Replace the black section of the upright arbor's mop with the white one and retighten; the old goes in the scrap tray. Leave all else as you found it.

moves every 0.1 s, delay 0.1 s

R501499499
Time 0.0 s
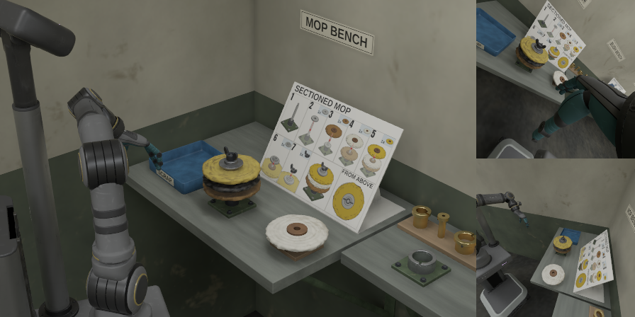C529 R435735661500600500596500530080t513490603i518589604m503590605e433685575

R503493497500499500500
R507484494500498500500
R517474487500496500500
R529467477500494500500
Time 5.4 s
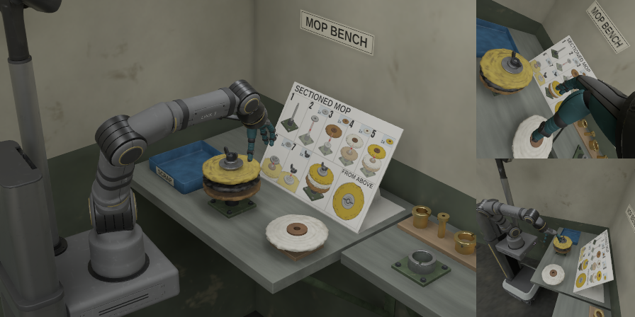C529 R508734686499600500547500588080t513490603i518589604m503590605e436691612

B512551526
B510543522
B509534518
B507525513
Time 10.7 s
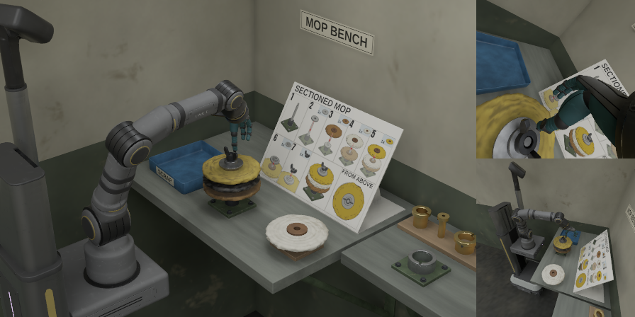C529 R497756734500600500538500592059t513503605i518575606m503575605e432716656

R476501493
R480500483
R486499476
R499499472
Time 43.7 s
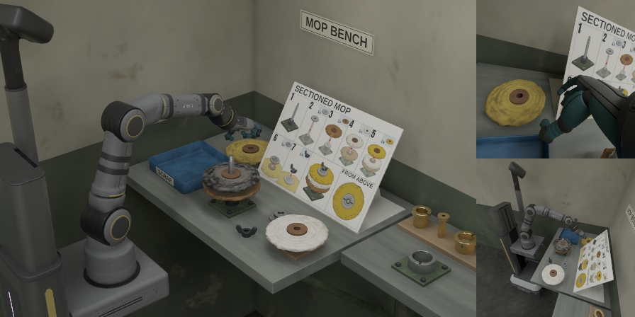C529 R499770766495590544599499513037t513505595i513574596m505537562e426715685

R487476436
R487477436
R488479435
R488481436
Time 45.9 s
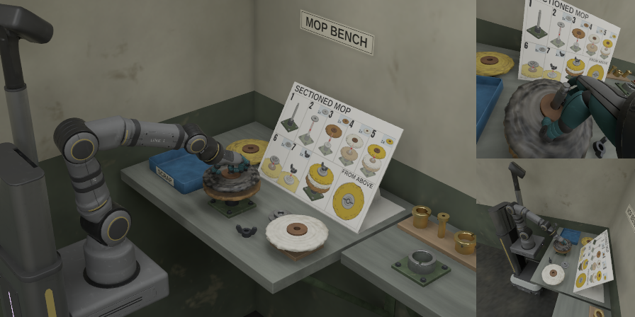C529 R490773721494590543599500513031t513509592i513569593m505537562e402713656

Rt500499502i500499501m500500497
Rt500501499i500498498
hold
hold
Rt500501499
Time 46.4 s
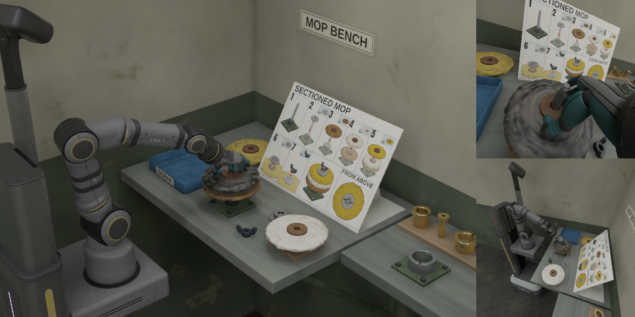C529 R490773721495590543599500513028t513512593i513568593m505537559e402713656

R500500500i500497499
hold
R500499500
Rt500503498i500495498
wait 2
Rt500504499i501493498
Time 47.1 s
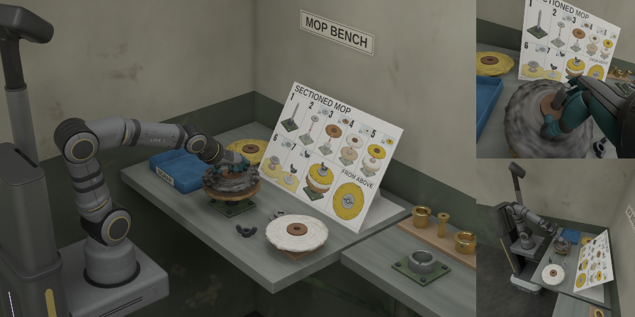C529 R490773721494590543599500513028t513512591i513569592m505537559e402713656

Rt500505499m500500499
Ri501492498
Rt500506499i501491498
Rt500507499m500500499
Ri502490497
hold
Rt500509498i502489497m500500499
Rt500510497i501487496
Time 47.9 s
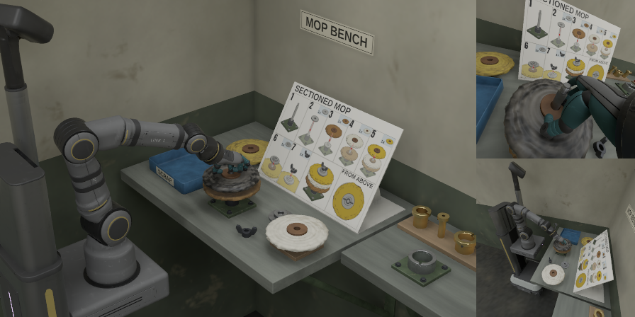C529 R490773721494590543599500513028t513512591i513569592m505537557e402713656

hold
Rt500512497i502486496m500500499
R501499500
Rt500513496i503484495m500500498
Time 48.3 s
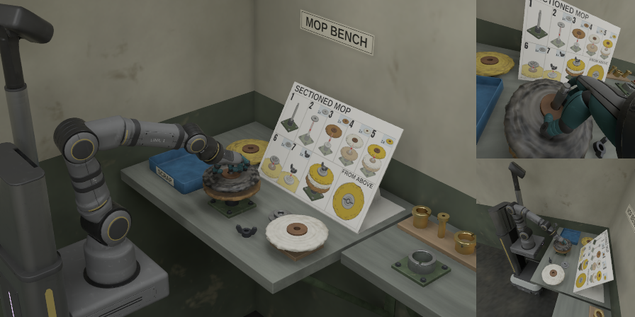C529 R490773721494590543599500513027t514513591i513569592m505537557e402713656

hold
hold
R501498500t500515495i502482494m500501499
R501496500
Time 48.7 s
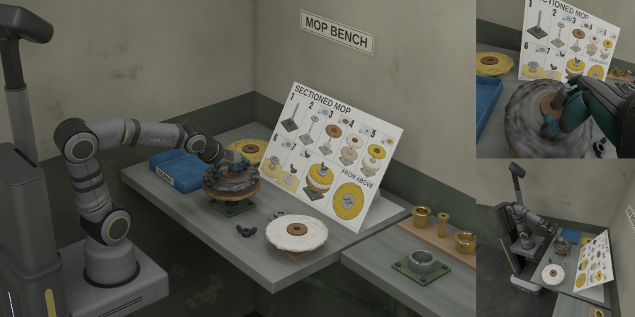C529 R490773721494590543599500513027t514513592i514569592m505537555e402713656

R500494500
R500492500t500516494i503481493m500500499
R500488500
R501484500
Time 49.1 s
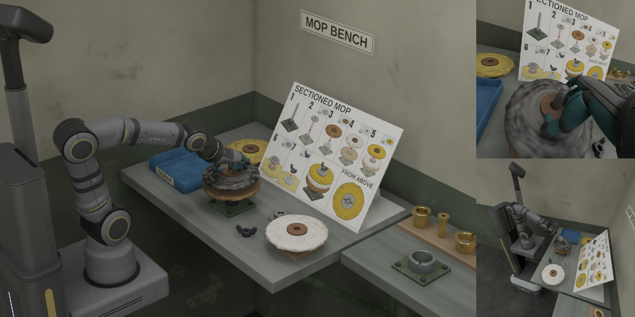C529 R490771721495590543599500513028t514513592i513569592m505538554e401713656

R501480500
R501479500
R500478500
R500479500
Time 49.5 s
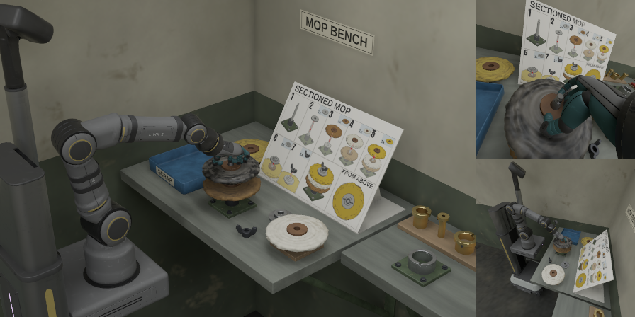C529 R490766721495590543599500513027t514513592i513569592m505537553e400713655

R501479500
R501480500
R501480500t499517494i504480493m500500499
R500479500
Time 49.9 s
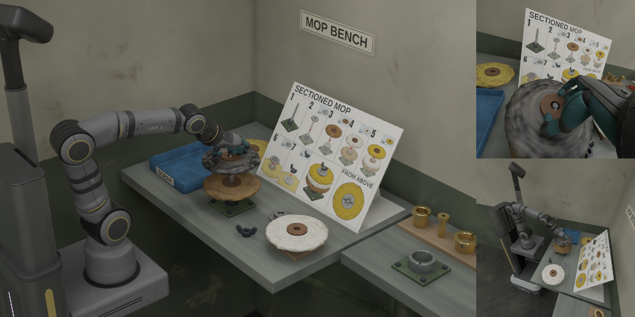C529 R490759721494590543599500513027t514513592i513569592m505537553e400714655

R499480502
R497480506
R490484518
R481490532
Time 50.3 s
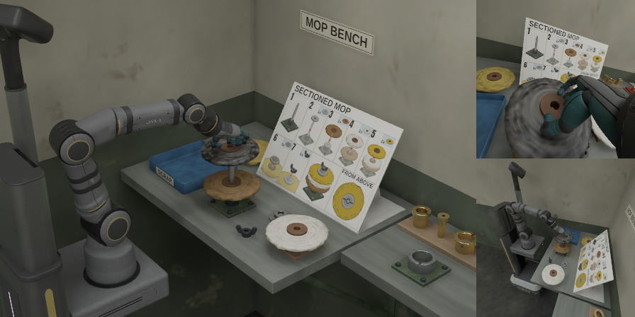C529 R490752722495590543599500513027t514513592i514569592m505537552e399714655

R473497546
R468504554
R466510557
R465515557
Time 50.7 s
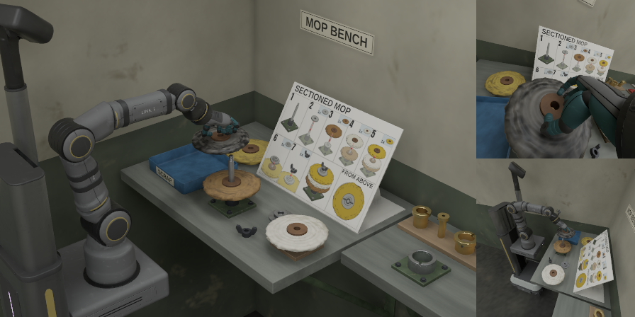C529 R482750735495590543599500513027t514513592i515569592m505537552e399713658

R466521556
R467526555
R469533551
R471539547
